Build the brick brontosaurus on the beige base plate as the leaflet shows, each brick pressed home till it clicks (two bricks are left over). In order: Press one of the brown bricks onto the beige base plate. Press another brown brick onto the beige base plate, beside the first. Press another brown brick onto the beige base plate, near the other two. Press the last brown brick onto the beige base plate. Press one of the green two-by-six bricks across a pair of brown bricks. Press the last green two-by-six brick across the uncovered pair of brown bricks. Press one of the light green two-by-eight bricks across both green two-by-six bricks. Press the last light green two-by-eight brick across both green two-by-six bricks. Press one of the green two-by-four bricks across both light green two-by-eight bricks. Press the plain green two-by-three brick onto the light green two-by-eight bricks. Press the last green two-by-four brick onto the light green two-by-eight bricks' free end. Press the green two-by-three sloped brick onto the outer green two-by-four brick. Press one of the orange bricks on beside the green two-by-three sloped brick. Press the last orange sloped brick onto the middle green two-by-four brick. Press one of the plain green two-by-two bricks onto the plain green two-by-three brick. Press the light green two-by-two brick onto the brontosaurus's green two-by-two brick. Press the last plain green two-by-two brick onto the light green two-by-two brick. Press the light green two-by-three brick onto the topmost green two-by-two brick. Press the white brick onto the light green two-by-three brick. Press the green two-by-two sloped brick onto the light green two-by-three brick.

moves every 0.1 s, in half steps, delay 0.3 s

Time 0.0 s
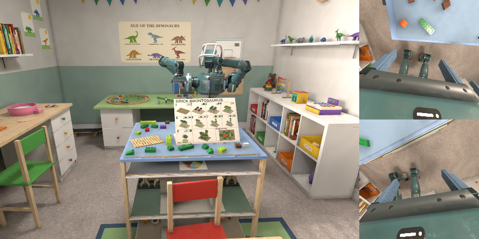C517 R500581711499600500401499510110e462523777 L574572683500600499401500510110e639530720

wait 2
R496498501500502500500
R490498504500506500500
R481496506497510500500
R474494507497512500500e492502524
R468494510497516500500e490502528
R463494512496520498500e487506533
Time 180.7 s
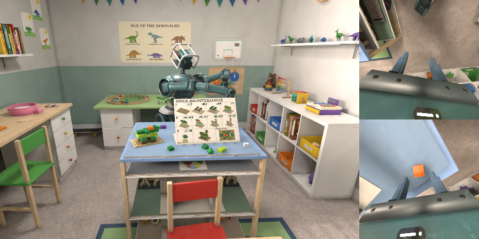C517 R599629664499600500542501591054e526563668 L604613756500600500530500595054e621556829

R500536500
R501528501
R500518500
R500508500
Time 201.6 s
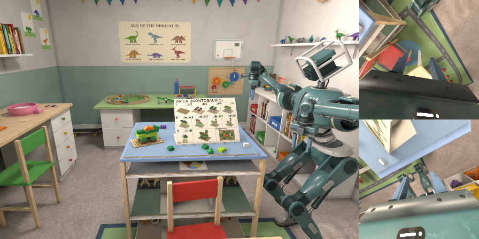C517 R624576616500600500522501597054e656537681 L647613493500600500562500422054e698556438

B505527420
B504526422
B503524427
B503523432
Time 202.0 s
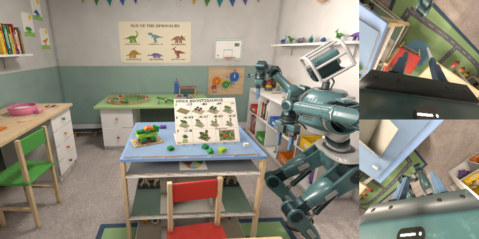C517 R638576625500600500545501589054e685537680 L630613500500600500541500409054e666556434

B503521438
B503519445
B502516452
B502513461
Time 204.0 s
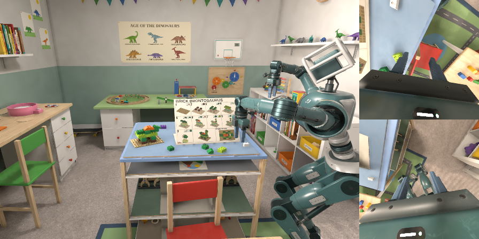C517 R664576632500600500577500564054e729537664 L581617533501600500531500405054e604553462

L390526554500464503500
L404528546501468501500
L425528536501474501500
L455520522
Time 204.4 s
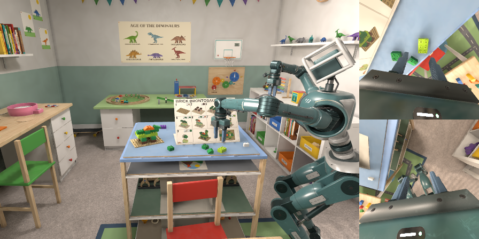C517 R664576632500600500577500564054e729537664 L556622545501600500556499417054e597556483

L484508509500496503500
hold
hold
L497516500
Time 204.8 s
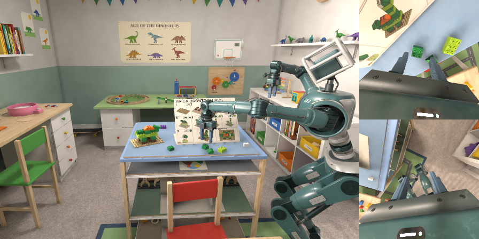C517 R664576632500600500577500564054e729537664 L541627553501600500570499429054e595564502

L497532500501502501500
L497542500
L499538499
L500530500
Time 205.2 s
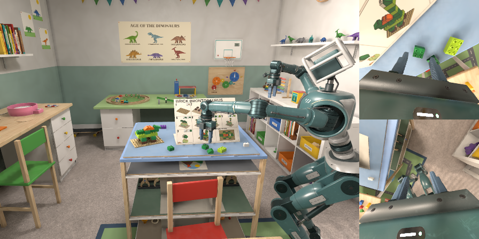C517 R664576632500600500577500564054e729537664 L540628553500600500571500429054e595565502

L500518500
L500508500
hold
hold
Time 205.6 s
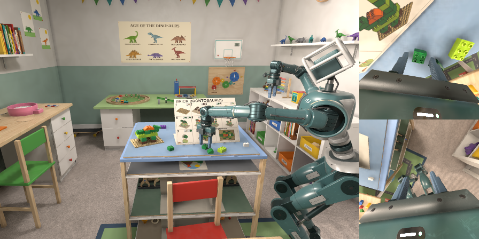C517 R664576632500600500577500564054e729537664 L540636553500600500570501428054e595569502

hold
L500500500500500500460
L500500500500500500460
L500500500500500500460
L500500500500500500460
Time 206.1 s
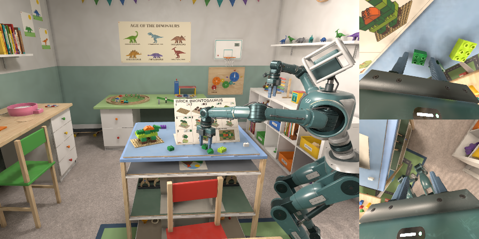C517 R664576632500600500577500564054e729537664 L540637553499600501570501428054e595569502

L500500500500500500466
hold
R487512485500504500500 L500476500500502500500
R464530457500510500500 L500434500500504500500
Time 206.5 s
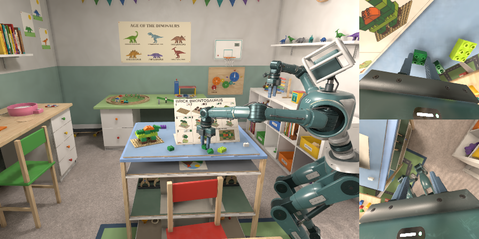C517 R664576632500600500577500564054e729537664 L540637553499600501570501428031e595569502

R448544437500514500500 L516418488500508500500
R442548431500514500500e425464474 L547440468500514500500e505444428
R442548431499514501500e422466468 L572462451499518499500
R434552425500516503500e410470460 L591470439500520497500
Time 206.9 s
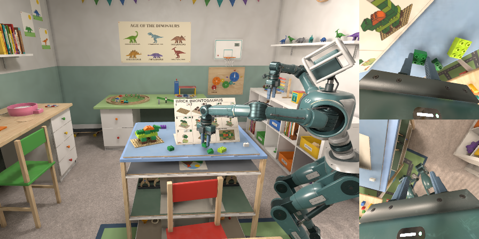C517 R661579628500600500579500561054e725535663 L540631553499600501569501427030e595566502

R427560417500520503500e395476450 L605474431500522497500
R424564410499520501500e385484439 L613480425499524499500
R422564409499520501500e386494431 L616482422499524499500
R422564409499522501500e389506425 L617482423500524497500
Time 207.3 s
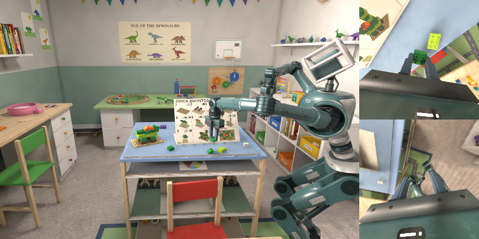C517 R648589613500600500585500552054e707528656 L554621544499600500560501420030e597555483

R422566409500522503500e395516420 L617484423499524496500
R422566409500520503500e399526416 L614484423497524497500
R422566409499520501500e406536412 L614484423499524499500
R424566410499520501500e416544411 L604486430499522499500
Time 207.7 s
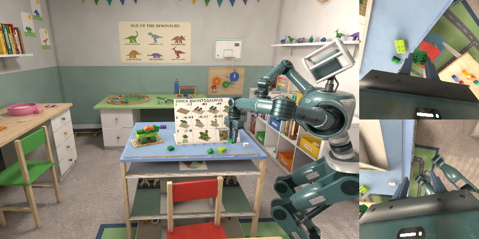C517 R631603594501600500592499538054e683526642 L578617528499600501545501411030e606553458

R426566413500520503500e426552410 L591490439499520499500
R434560425500518503500e441552421 L560494462497512497500
R449552441500514503500e458548436 L525498483
R469534466e476530462
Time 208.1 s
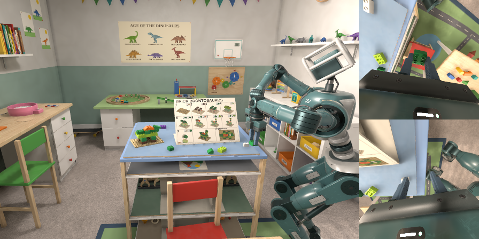C517 R615617575501600500597499524054e663533623 L601613512499600501529501404030e619560439

R486514488e492512485
hold
hold
hold
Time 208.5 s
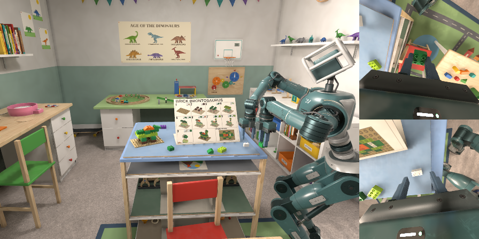C517 R605628563501600501599499515054e654543609 L608613507500600499524500403030e624564434

R500500500
R499506499499502501500
R494520497496506501500
R494534497496508501500
R496538498
